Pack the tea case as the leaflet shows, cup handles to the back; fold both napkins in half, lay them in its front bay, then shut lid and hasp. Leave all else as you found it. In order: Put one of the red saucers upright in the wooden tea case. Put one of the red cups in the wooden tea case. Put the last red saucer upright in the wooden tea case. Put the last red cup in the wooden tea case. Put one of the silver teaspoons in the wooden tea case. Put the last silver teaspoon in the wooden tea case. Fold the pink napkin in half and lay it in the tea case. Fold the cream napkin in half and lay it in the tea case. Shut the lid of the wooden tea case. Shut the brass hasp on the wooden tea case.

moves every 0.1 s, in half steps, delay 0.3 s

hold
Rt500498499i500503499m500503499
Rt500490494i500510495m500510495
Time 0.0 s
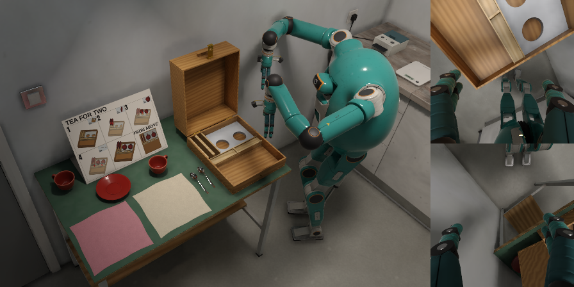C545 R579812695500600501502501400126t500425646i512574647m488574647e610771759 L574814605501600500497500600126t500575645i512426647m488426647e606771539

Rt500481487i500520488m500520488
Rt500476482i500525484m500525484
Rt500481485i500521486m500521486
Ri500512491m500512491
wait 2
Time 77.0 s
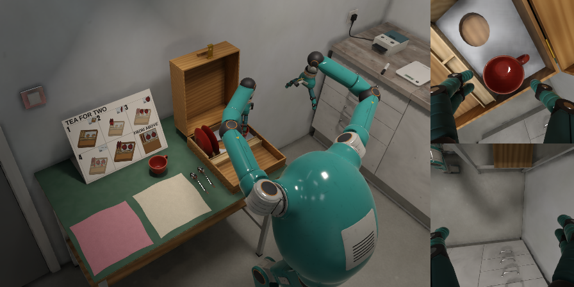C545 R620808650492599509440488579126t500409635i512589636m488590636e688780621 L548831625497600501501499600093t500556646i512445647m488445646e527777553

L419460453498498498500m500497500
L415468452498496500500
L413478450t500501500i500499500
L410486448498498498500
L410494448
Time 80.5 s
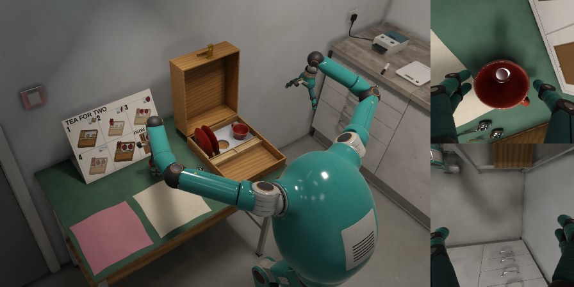C545 R620808650492599509440488579126t500409635i512589636m488590636e688780621 L451848569500600500494500600102t500560646i512441647m488441646e479788499

Lt500495500
Li500505500m500506500
Lt500499500i500505500m500506500
Lt500499500i500505500m500506500
Lt500497500i500505500m500506500
Lt500496500i500505500m500506500
Lt500496500i500505500m500506500
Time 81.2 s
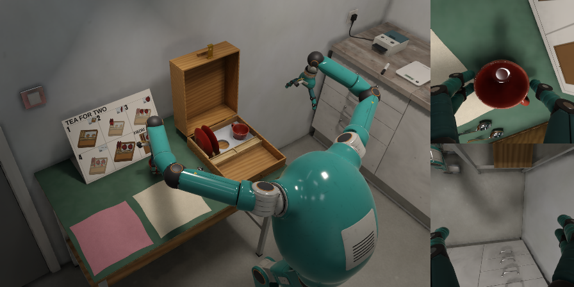C545 R620808650492599509440488579126t500409635i512589636m488590636e688780621 L451847569500600500494500600087t500554646i512450647m488451646e479788499

Lt500496500i500505500m500500501
Lt500496500i500505500m500499500
Lt500496500i500505500
Lt500496500i500501500
Lt500499500i500502500m500502500
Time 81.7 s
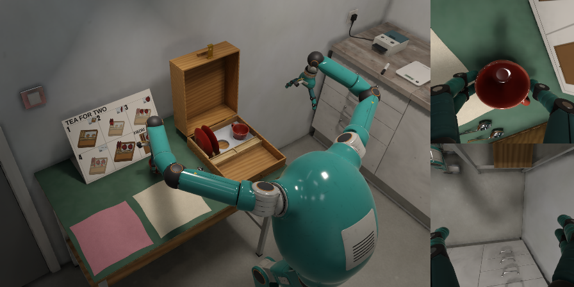C545 R620808650492599509440488579126t500409635i512589636m488590636e688780621 L451847568500600500494500600077t500549646i512456647m488454647e479788499

Lt500495500i500505500m500506500
Lt500490500i500510500m500509500
Lt500489499i500510499m500509500
Lt500489499i500511499m500510500
Lt500489499
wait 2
L500486500
L500472500
L500460500
L502454500
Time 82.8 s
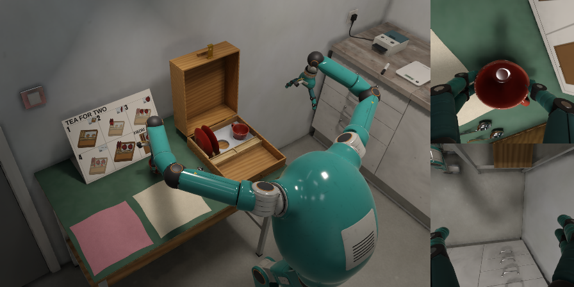C545 R620808650492599509440488579126t500409635i512589636m488590636e688780621 L451847569500600500494500600073t500546645i512457647m488455647e479787499

L502434500500498500500
L500414500500494500500
L500402500500488500500
L504398501500484500500
L518398511498482500500
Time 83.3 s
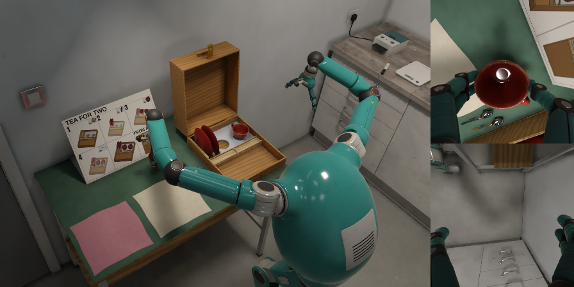C545 R620808650492599509440488579126t500409635i512589636m488590636e688780621 L451833569500600500493500600073t500546645i512457647m488455647e480780500

Re500500498 L536410519498478500500e520452527
L561436533500470500500
L582460543500464500500
L591480549500464500500e518474531
L594492551500464500500e520476531
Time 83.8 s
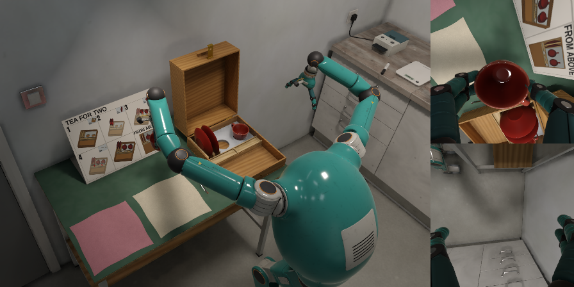C545 R620808650493599509440488579126t500409635i512589636m488590636e688780621 L457807572500600500474500597073t500546645i512457647m488455647e484769506

L594496551500464500500
L594498551500466498500
L592498551502466498500
L594500553502466500500
L594502553500466500500
